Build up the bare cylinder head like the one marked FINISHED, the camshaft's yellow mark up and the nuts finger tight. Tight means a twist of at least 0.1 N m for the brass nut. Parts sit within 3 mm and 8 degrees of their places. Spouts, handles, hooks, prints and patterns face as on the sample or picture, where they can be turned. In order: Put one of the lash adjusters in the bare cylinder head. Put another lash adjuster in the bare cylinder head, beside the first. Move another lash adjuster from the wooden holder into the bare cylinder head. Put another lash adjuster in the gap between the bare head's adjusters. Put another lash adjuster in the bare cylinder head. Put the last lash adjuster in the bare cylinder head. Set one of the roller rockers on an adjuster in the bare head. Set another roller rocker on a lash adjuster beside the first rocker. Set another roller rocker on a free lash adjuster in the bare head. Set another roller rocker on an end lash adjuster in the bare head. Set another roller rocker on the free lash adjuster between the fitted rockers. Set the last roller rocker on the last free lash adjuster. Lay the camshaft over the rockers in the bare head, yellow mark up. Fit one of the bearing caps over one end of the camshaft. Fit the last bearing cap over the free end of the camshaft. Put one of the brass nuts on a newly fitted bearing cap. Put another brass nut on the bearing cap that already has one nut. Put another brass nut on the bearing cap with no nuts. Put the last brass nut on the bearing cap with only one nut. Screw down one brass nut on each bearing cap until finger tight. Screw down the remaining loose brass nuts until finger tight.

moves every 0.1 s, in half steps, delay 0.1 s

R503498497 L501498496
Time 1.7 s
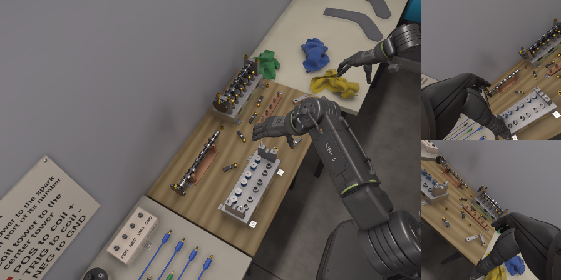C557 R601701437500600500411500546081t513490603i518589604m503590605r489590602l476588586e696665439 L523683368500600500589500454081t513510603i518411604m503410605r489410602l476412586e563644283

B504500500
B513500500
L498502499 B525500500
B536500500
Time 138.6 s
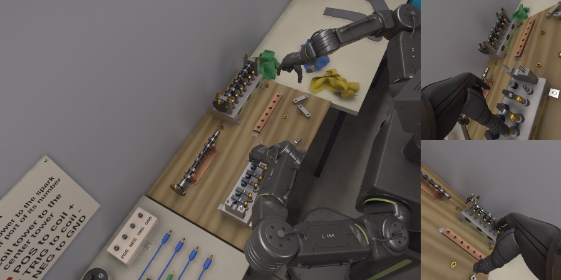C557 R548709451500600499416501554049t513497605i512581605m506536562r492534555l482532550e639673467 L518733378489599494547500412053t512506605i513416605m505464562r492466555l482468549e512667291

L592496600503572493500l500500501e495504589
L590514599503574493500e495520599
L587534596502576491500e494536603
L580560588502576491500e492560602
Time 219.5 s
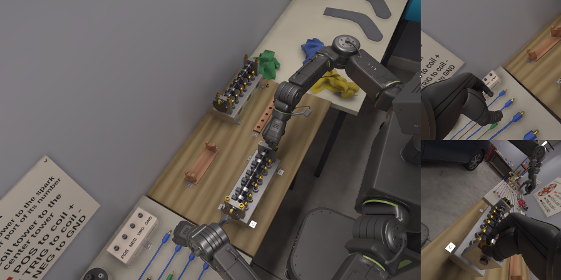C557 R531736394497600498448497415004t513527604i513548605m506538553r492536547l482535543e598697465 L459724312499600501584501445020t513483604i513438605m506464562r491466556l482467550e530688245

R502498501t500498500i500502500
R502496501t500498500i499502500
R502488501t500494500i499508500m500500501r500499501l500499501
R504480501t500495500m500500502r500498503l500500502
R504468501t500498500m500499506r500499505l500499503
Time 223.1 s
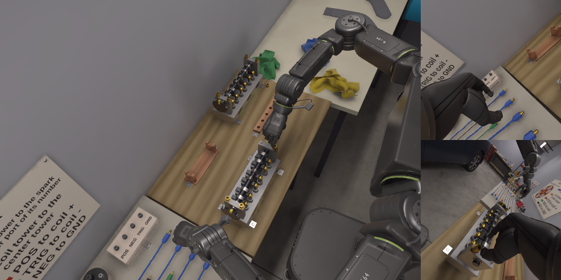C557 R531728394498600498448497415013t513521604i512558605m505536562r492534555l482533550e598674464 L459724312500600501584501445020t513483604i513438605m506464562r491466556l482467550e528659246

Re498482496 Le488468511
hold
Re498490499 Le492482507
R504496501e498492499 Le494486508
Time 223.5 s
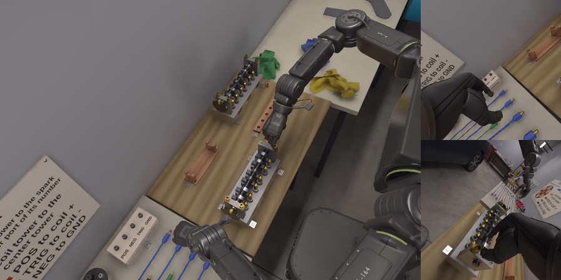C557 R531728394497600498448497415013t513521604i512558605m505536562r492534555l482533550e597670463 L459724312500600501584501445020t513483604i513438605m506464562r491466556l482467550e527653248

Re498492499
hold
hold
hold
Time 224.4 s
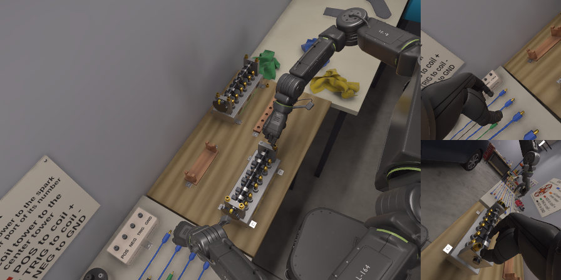C557 R531728395497600498445497417015t512520604i513559605m505536562r492534555l482533550e599669464 L459724312500600501584501445020t513483604i513438605m506464562r491466556l482467550e526651248

R512522590500560500500
R512526605500570500500
R513528614500576500500
R512528618500578500500
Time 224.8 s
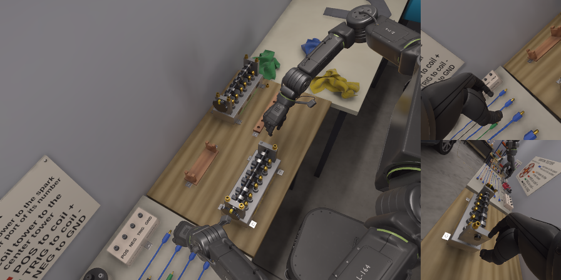C557 R532732409497600499421497438016t512519604i513559605m505536562r492534555l482533550e609670467 L459724312499600501584501445020t513483604i513438605m506464562r491466556l482467550e526651248

R512528618501578498500
R512528618501578498500
R512528618501580498500
R511528620503580500500e531512500
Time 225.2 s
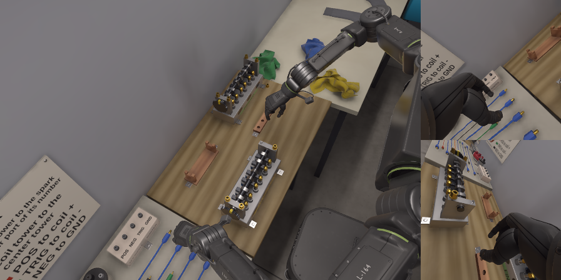C557 R534737429498600499402498480016t512519604i513559605m505536562r492534555l482533550e621673469 L459724312499600501584501445020t513483604i513438605m506464562r491466556l482467550e526651248

R512528618503580500500e521508499
R511528620502580501500
R511530617500580500500
R512530618500580500500
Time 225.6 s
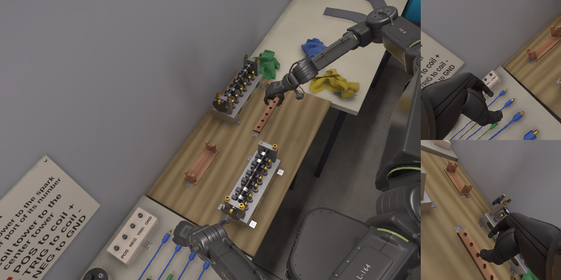C557 R536742450499600500404499527016t512519604i513559605m505536562r492534555l482533550e626675469 L459724312499600501584501445020t513483604i513438605m506464562r491466556l482467550e526651248

R512530618501578498500
R511528620501578498500
R511528617501580498500
R511528617500580500500
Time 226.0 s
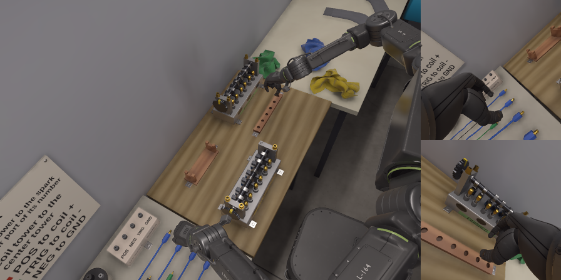C557 R537747470499600500426499567016t512519604i513559605m505536562r492534555l482533550e626678468 L459724312499600501584501445020t513483604i513438605m506464562r491466556l482467550e526651248

R511528617500580500500e453520488 L503498500
R512530615500580500500e443520485
R510534608501578498500
R508540594501576498500
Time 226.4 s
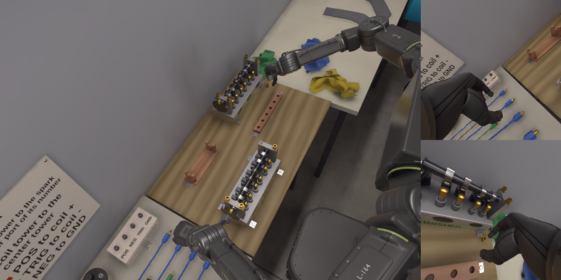C557 R539752491499600500465500594016t512519604i513559605m505536562r492534555l482533550e619681467 L459724312499600501584501446020t513483604i513438605m506464562r491466556l482467550e526651248

R508544560500562500500
R506544528500546500500
R503532505501528498500
hold
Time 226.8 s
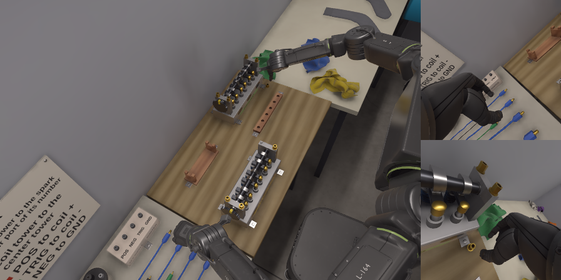C557 R540760503500600499503501600016t512519604i513559605m505536562r492534555l482533550e609686462 L459724312499600500584501446020t513483604i513438605m506464562r491466556l482467550e526651248

R501504498
hold
hold
hold
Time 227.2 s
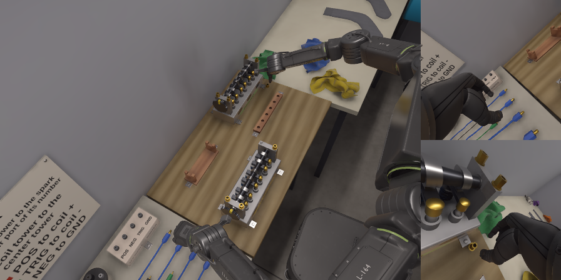C557 R540762503500600500509500600016t512519604i513559605m505536562r492534555l482533550e606688460 L459724312499600501584501445020t513483604i513438605m506464562r491466556l482467550e526651248

hold
R501498498
hold
R501498498
R501498498
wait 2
R498510499
R497522500500498503500
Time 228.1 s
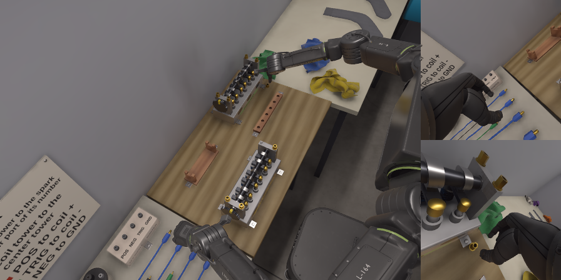C557 R540762503500600500509500600016t512519604i513559605m505536562r492534555l482533550e606688460 L459724312499600501584501445020t513483604i513438605m506464562r491466556l482467550e526651248

R494534501
R494536501
R494534501
R497530500
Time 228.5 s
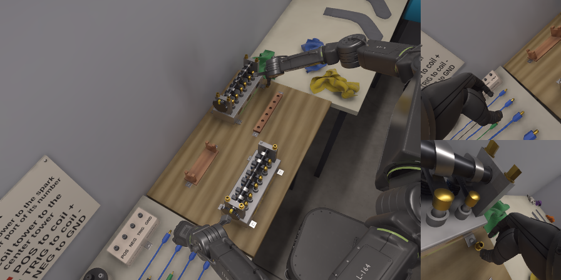C557 R538767504499600500508500600016t512519604i513559605m505536562r492534555l482533550e603690458 L459724312499600501584501445020t513483604i513438605m506464562r491466556l482467550e526651248

R500526500
R501522498
hold
hold
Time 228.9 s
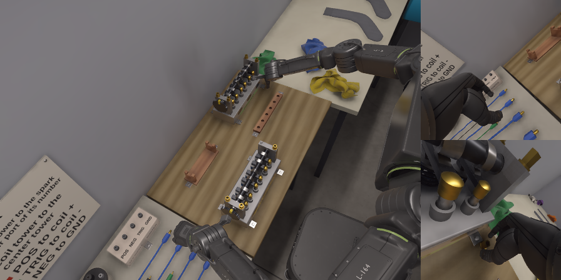C557 R538772504499600500508500600016t512519604i513559605m505536562r492534555l482533550e600693455 L459724312499600501584501445020t513483604i513438605m506464562r491466556l482467550e526651248

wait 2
Rt500505500i500495500
hold
Ri500495500
Rt500504500i500494500
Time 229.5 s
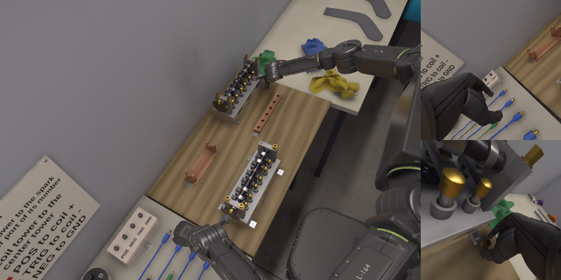C557 R538772504499600500508500600011t513523604i513556606m505536562r492534555l482533550e600693454 L459724312499600501584501445020t513483604i513438605m506464562r491466556l482467550e526651248

Rt500503500i500494500
Rt500503500i501494500
Rt500504500i501494500
Rt500499500i500498499
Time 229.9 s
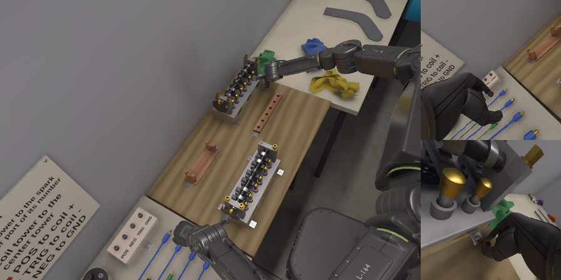C557 R538772504499600500508500600005t513526604i513550606m505536563r492534555l482533550e600693454 L459724312499600501584501445020t513483604i513438605m506464562r491466556l482467550e526651248

Rt501505499i501494498m500500499l500500499
Rt501511497i502489496m500500497r500500498l500500498
Rt501515495i502488495l501500498
Ri502488495m500500497r500500498l501500498
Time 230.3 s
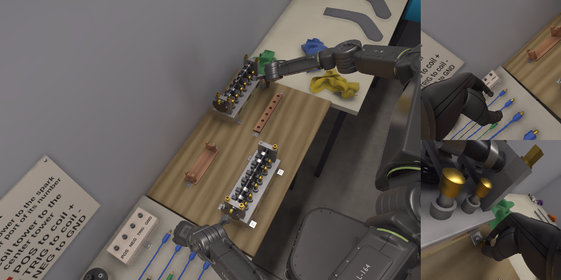C557 R538772504499600500508500600003t513526605i514548605m505536562r492534555l482533549e600693454 L459724312499600501584501445020t513483604i513438605m506464562r491466556l482467550e526651248

R501492498500498500500t502514495i502487495m500500497r500500498l501501498
R503482500r500500498
R500468484500490500500t502513496i502486495m500500497r500500498l500500498
R496460461500482500500r500500498l500500498e533476529
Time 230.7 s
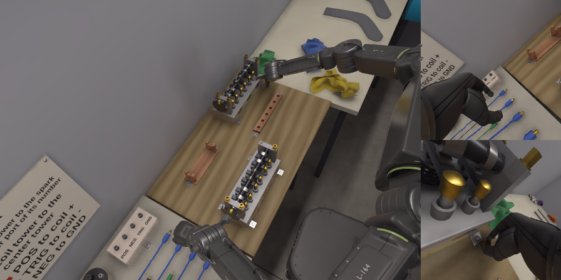C557 R538771504499600500507500600002t513528604i513548605m505537558r492534552l483534547e600693455 L459724312499600501584501445020t513483604i513438605m506464562r491466556l482467550e526651248

R493454430500472500500
R489452406500464500500m500500498r500500498l500500498
R484448389500460500500
R482446382500458500500m500500498r500500498l500501498
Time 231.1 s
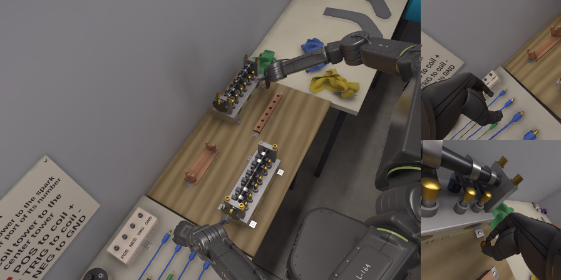C557 R536764494499600501493499600002t513527604i513548606m505537556r492534550l482534545e608689460 L459724312499600501584501445020t513483604i513438605m506464562r491466556l482467550e526651248

R482446380498458499500
R483448381498456499500e508480512
R483448381497456500500m500501498r500501499
R482448382497456500500
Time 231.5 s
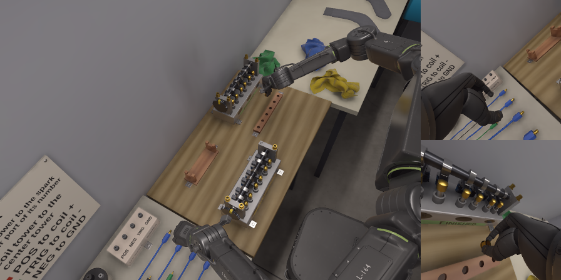C557 R533755474499600501468499595002t513527604i513548606m505537554r492534548l482535543e612686463 L459724312499600501584501445020t513483604i513438605m506464562r491466556l482467550e526651248

R480446381498458499500
R482446380500458500500e477484500
R482446380500456500500r499501499e464472499
R482448380500456500500e452450502
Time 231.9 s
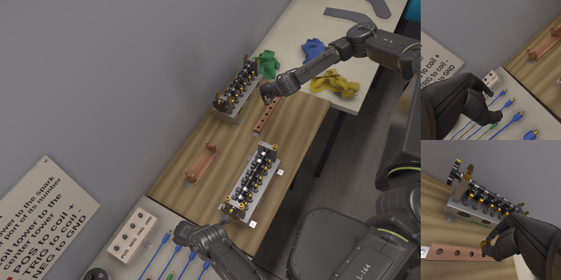C557 R529746454499600501446499584003t513527604i513548606m505538552r492535548l482535543e611684464 L459724312499600501584501445020t513483604i513438605m506464562r491466556l482467550e526651248

R482448382498456499500e442440499
R482446382498456499500e431428493
R482446382498458499500e426422486
R482446382500458500500e420412479
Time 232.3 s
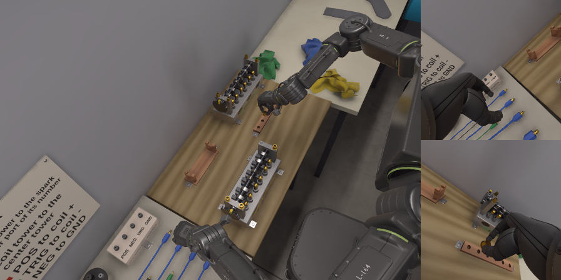C557 R526737433499600501426499567003t513527604i513548606m505538552r491536547l482535543e602675464 L459724312499600501584501446020t513483604i513438605m506464562r491466556l482467550e526651248

R484448384500458500500e418412467
R484448384498456499500e428424465 Le500502500
R488462395498458499500
R491492416498462499500
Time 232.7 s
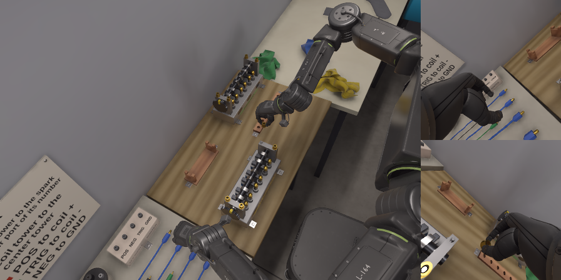C557 R522728413499600501411499546003t513527604i513548606m505538552r491536547l482535543e588660459 L459724312499600501584501445020t513483604i513438605m506464562r491466556l482467550e526651248

R494518444500470500500
R497536472
R499534492
R501522498
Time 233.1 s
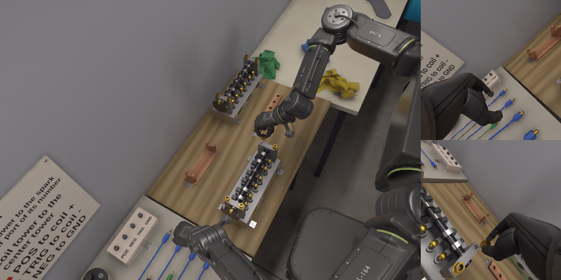C557 R520729401499600501404499529003t513527604i513548606m505538552r491536547l482535543e582660455 L459724312499600501584501445020t513483604i513438605m506464562r491466556l482467550e526652248

R503508500
hold
hold
hold
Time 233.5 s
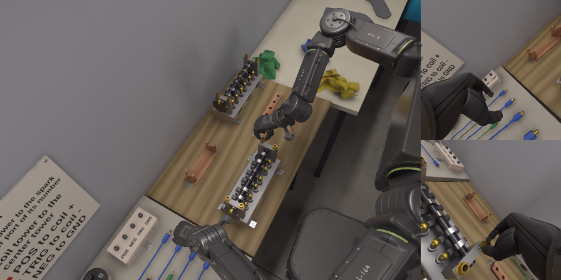C557 R520732401499600500404499528003t513527604i513548606m505538552r491536547l482535543e582662454 L459724312499600501584501445020t513483604i513438605m506464562r491466556l482467550e526652248

hold
R503500503
R505500504
hold
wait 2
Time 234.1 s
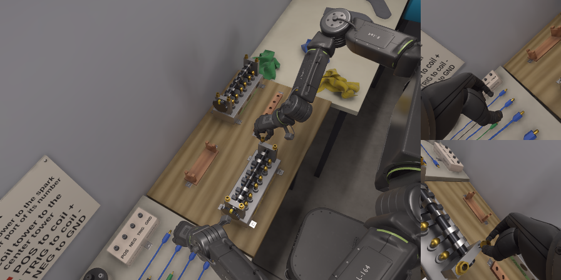C557 R520732401499600500404499528003t513527604i513548606m505538552r491536547l482535543e582662455 L459724312499600501584501445020t513483604i513438605m506464562r491466556l482467550e526652248

R503502500499500502500
R500506500
R500508500499500504500
R499508502
R500508500
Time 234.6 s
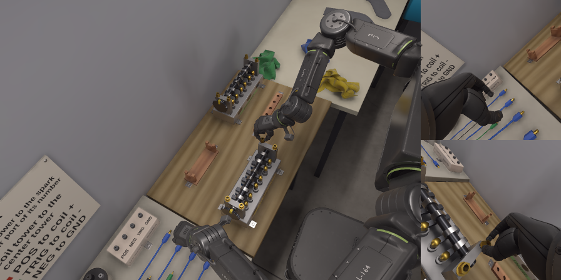C557 R520734401498600500404498528003t513527604i513548606m505538552r491536547l482535543e582663455 L459724312499600501584501445020t513483604i513438605m506464562r491466556l482467550e526652248

R502510501
R502510501e497502497
R502510501e495500496
hold
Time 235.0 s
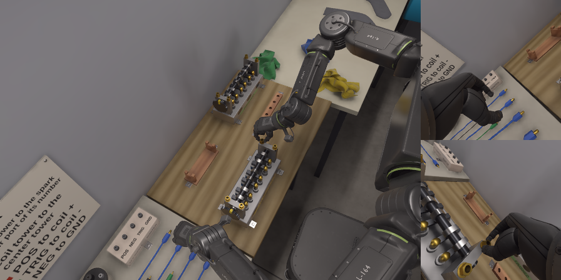C557 R520736401497600500404498528003t513527604i513548606m505538552r491536547l482535543e582665454 L459724312499600501584501445020t513483604i513438605m506464562r491466556l482467550e526652248

hold
hold
Rt502510497i502490497 L516498515498482496500t500498500i500503500e492506507
R503502500t501503499i501497499 L528498533497464495500t500495500i500506499e486514511
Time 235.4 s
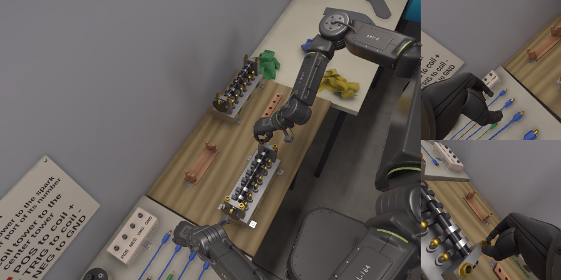C557 R520736401497600500404497528003t513527604i513548606m505538552r491536547l482535543e582664454 L459724312500600501584501446020t513483604i513438605m506464562r491466556l482467550e526652248

Rt500499500i500501500 L544498554496438492500t501481496i502519495m500500499r500500498l500500499
Rt500499500 L554498570496418489500t500499500i500501500m500500501r501500500l500500501
R504500501t500498500i499501500 L564496583497402487500t501486496i502513496m500500499r500500499l500500499
R503496503t500497500i499502500 L569498589499394486500t499508502i499491502m499500501r500500501l500500501e427484613
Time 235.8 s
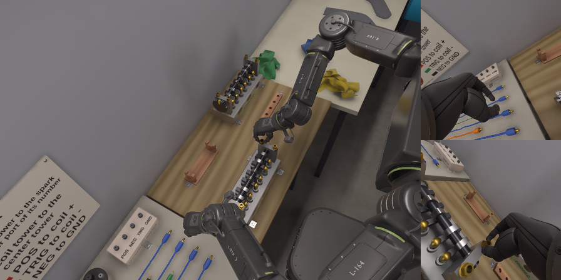C557 R520736401497600500404497528005t512526604i513550606m505538552r491536547l482535543e582664454 L467724321506600499598494480005t513473603i513448604m506464562r492466555l482467550e522653252

R503484503t500494500i499507499m500500501r500499501l500500501 L572506592500390487500e426474633
R504474501500494500500t500494500i499510499m500500502r500498503l501498502 L572516586501390486500e433460652
R503472500500462497500t500497500i500507499m500499506r500499505l500498504 L566528577503396487500e448460653
R503478500501424493500m500499504l500499503 L560536566504404488500e464466643
